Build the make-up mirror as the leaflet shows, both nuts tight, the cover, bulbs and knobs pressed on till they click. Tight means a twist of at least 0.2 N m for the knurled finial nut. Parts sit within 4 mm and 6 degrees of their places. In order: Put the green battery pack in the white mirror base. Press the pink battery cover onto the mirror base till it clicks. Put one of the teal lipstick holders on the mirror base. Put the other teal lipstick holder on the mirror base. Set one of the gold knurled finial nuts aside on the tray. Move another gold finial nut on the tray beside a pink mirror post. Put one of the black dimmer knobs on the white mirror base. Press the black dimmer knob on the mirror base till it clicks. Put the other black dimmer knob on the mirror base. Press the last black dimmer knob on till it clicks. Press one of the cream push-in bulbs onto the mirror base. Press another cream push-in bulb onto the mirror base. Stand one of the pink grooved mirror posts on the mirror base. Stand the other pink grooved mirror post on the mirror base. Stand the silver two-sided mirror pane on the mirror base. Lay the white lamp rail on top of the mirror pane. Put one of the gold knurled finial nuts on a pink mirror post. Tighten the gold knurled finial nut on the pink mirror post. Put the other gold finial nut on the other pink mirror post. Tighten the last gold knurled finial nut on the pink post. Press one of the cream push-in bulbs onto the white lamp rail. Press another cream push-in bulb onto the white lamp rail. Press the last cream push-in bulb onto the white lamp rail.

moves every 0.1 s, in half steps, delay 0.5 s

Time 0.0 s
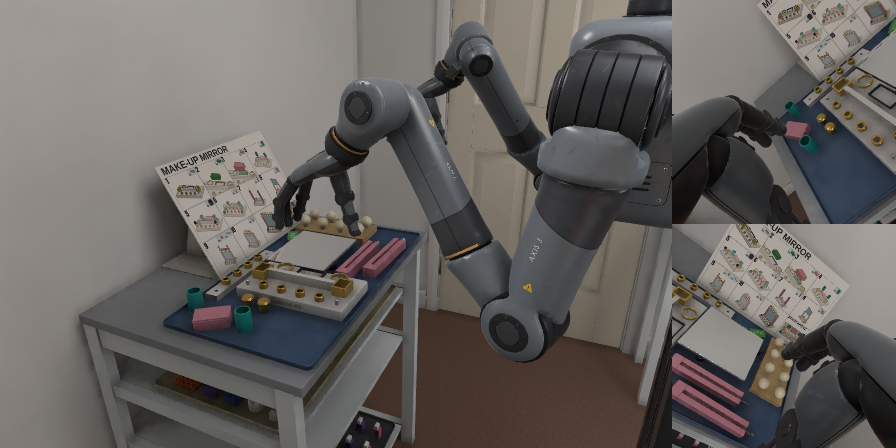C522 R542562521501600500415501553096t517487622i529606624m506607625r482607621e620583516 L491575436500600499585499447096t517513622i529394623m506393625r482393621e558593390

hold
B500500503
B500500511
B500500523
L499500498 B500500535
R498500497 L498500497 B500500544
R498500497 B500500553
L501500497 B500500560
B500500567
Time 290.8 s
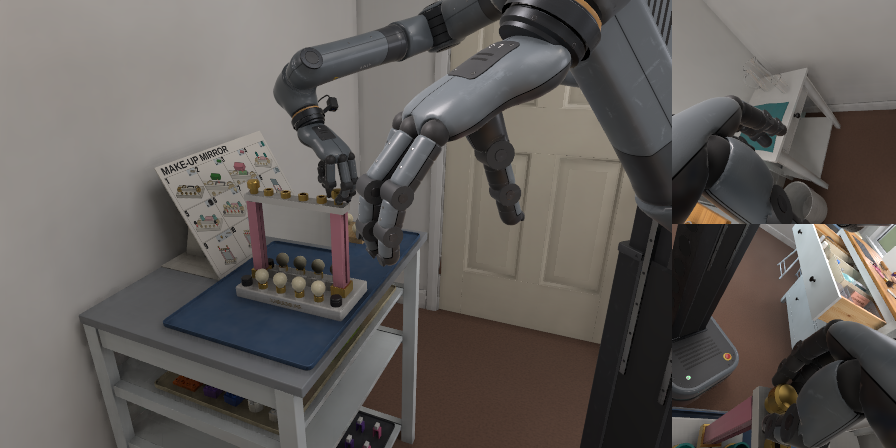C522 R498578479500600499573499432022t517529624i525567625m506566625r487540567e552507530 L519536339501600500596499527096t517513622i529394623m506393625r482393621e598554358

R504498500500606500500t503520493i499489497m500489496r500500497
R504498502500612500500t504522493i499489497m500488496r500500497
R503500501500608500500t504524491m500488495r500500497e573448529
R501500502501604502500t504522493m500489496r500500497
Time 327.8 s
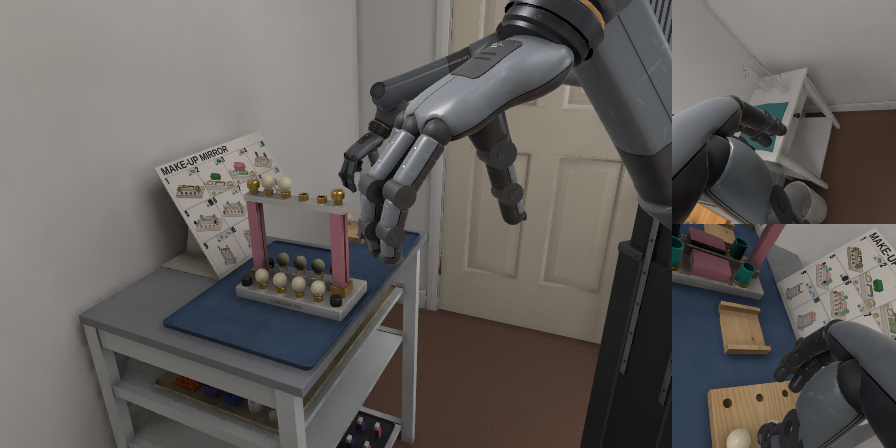C522 R516605567502600500407501463042t517518624i526576625m506576625r487540566e598514533 L519536339501600500596499527096t517513622i529394623m506393625r482393621e598554358

R500502500500500500500
R502500499
hold
hold
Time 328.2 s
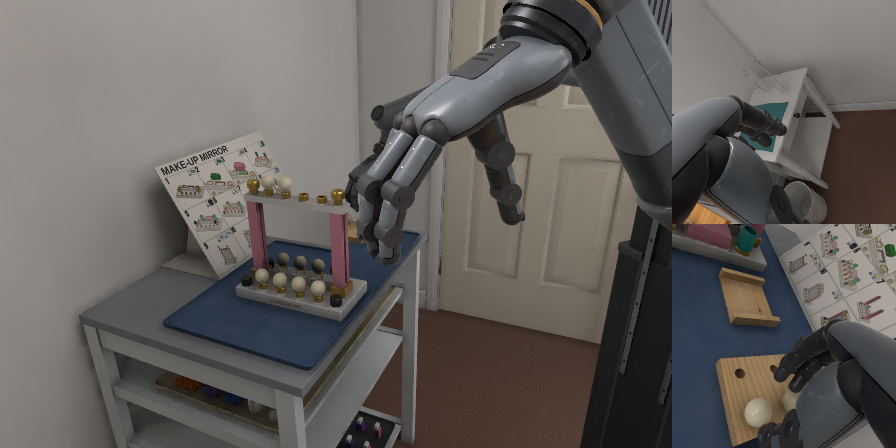C522 R517620570501600500405501468042t517518624i526576625m506576625r487540566e589524528 L519536339501600500596499527096t517513622i529394623m506393625r482393621e598554358

R500508500
R499518498
R499526498
R499532498t500503500i500495499m500497500
R499528498t500509500i499490499m500492500
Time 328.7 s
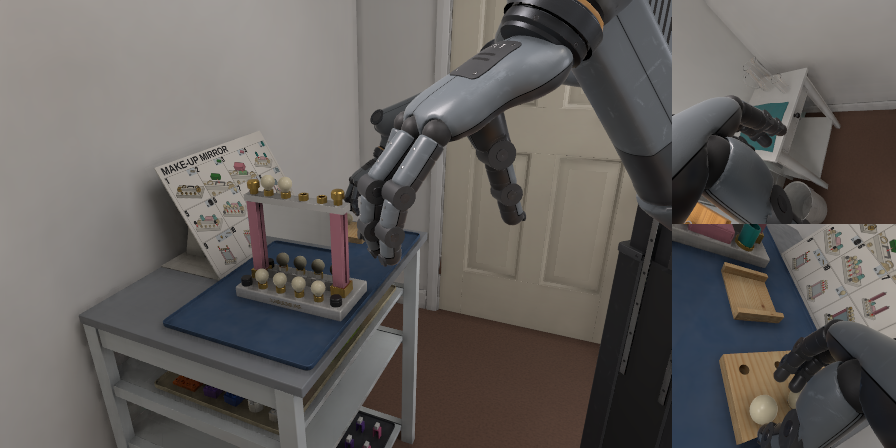C522 R517622571501600500405501468042t517518624i526576625m506576625r487540566e589525528 L519536339501600500596499527096t517513622i529394623m506393625r482393621e598554358

R500520500t500512500i499487500m500488500
Rt500508500i499493500m500491500
Rt501509498i500496499m500495498r500500499
Rt502524492i499489496m500491496r500500497
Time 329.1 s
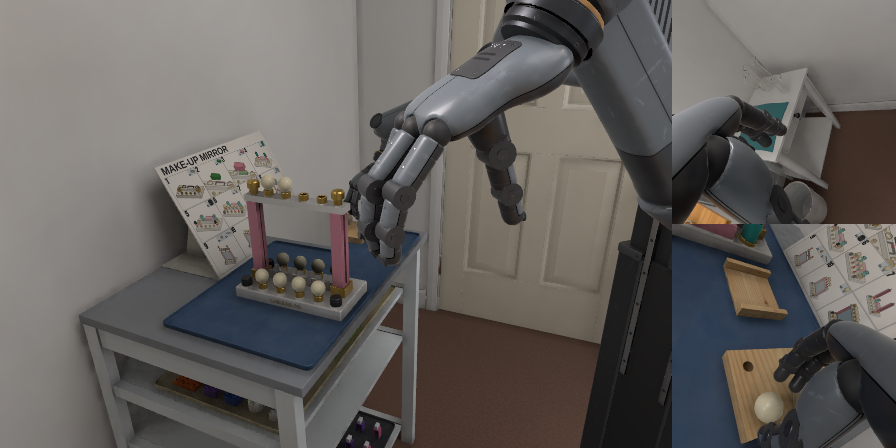C522 R517626570501600500405501468042t517518624i526576625m506576625r487540566e584528526 L519536339501600500596499527096t517513622i529394623m506393625r482393621e598554358

R500502500t503529489i499487495m500489494
Rt503527490m500489495r500500497
Rt503528490i499484495m500486495r500500497
R500498500r500500497
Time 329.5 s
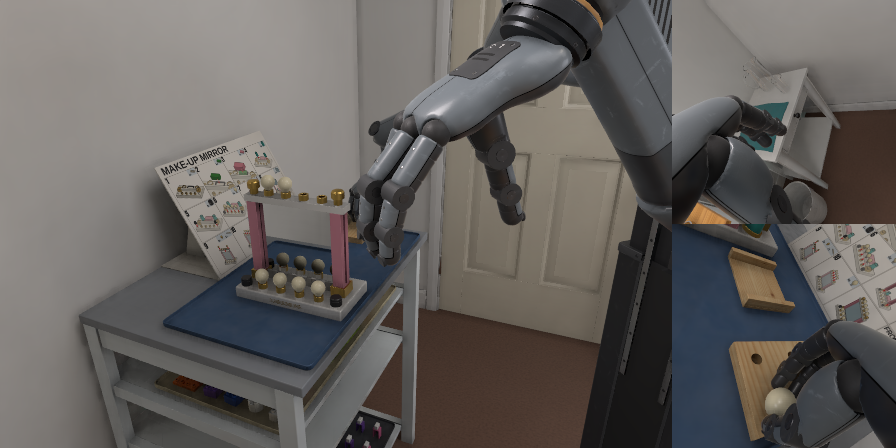C522 R517630570501600500405501468024t517526624i525566625m506566625r487540566e581529525 L519536339501600500596499527096t517513622i529394623m506393625r482393621e598554358

R500488500r500500497
R498474497
R494462485500494500500t504528489r500501497e541476518
R487454466500486500500
